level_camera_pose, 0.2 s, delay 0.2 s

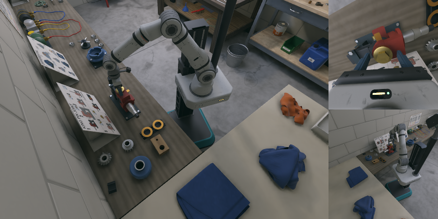R -306 855 719, 0 100 0, 35 0 -93, 79. Base. Camera 1059, -2 84 55, 100 2 0
R423714430500600500535500407079 B500500500

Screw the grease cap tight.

R430699431500600500536500407080
